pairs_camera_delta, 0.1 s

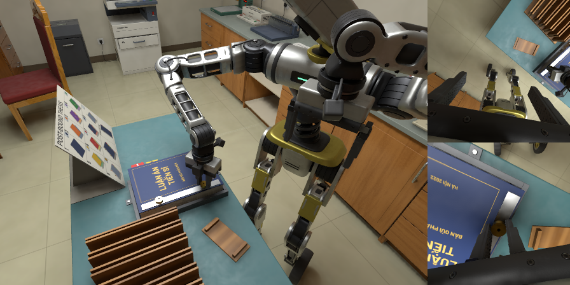R -34 141 883, 0 77 64, 88 31 -37, 25. L 201 9 495, -1 77 64, -77 -41 48, 110. Base. Camera 755, 1 -77 -64

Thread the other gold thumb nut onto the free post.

R: position x=+0 y=+2 z=+1 rotation rx=+0.3 ry=+23.4 rz=+19.5 grip=-25 | L: position x=+0 y=+0 z=+0 | base forward=+0 left=+0 turn_left=+0.0
